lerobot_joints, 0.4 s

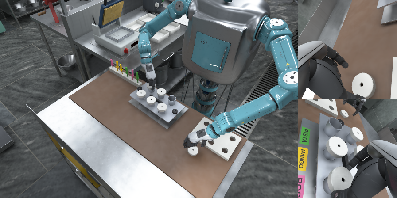R joints 17 48 -27 122 57 -68 -11, 385 -199 968, 1 -1 -100, 61 79 0, 31, tips 15 13 124, 15 74 125, 7 45 62. L joints 85 40 -117 80 96 -20 -9, 540 199 915, 0 0 -100, -71 71 0, 46, tips 15 -5 125, 15 -89 126, 6 -44 74. Torso joints 411. Base. Camera 1057 378 1798, -51 -45 -73, -65 76 -2
{"right_j1.pos": 16.6, "right_j2.pos": 48.5, "right_j3.pos": -26.7, "right_j4.pos": 122.5, "right_j5.pos": 57.0, "right_j6.pos": -67.6, "right_j7.pos": -11.0, "right_grip.pos": 32, "right_thumb_x.pos": 15.0, "right_thumb_y.pos": 13.5, "right_thumb_z.pos": 124.5, "right_index_x.pos": 14.6, "right_index_y.pos": 74.0, "right_index_z.pos": 125.4, "right_middle_x.pos": 6.6, "right_middle_y.pos": 44.9, "right_middle_z.pos": 62.4, "left_j1.pos": 85.1, "left_j2.pos": 40.2, "left_j3.pos": -117.4, "left_j4.pos": 79.8, "left_j5.pos": 95.6, "left_j6.pos": -19.9, "left_j7.pos": -8.9, "left_grip.pos": 48, "left_thumb_x.pos": 15.2, "left_thumb_y.pos": -5.3, "left_thumb_z.pos": 124.6, "left_index_x.pos": 15.2, "left_index_y.pos": -88.7, "left_index_z.pos": 125.6, "left_middle_x.pos": 6.1, "left_middle_y.pos": -43.6, "left_middle_z.pos": 73.9, "t1.pos": 411.3, "forward.pos": 0.0, "left.pos": 0.0, "turn_left.pos": 0.0}

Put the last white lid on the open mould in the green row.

{"right_j1.pos": 16.3, "right_j2.pos": 48.4, "right_j3.pos": -26.5, "right_j4.pos": 122.8, "right_j5.pos": 56.3, "right_j6.pos": -67.7, "right_j7.pos": -9.9, "right_grip.pos": 33, "right_thumb_x.pos": 14.9, "right_thumb_y.pos": 12.3, "right_thumb_z.pos": 124.5, "right_index_x.pos": 14.7, "right_index_y.pos": 75.2, "right_index_z.pos": 125.4, "right_middle_x.pos": 6.6, "right_middle_y.pos": 44.9, "right_middle_z.pos": 62.3, "left_j1.pos": 80.5, "left_j2.pos": 38.6, "left_j3.pos": -115.5, "left_j4.pos": 75.6, "left_j5.pos": 97.1, "left_j6.pos": -18.5, "left_j7.pos": -12.9, "left_grip.pos": 42, "left_thumb_x.pos": 15.2, "left_thumb_y.pos": -8.3, "left_thumb_z.pos": 124.6, "left_index_x.pos": 15.2, "left_index_y.pos": -84.7, "left_index_z.pos": 125.6, "left_middle_x.pos": 6.1, "left_middle_y.pos": -43.7, "left_middle_z.pos": 74.0, "t1.pos": 411.3, "forward.pos": 0.0, "left.pos": -0.2, "turn_left.pos": 0.0}
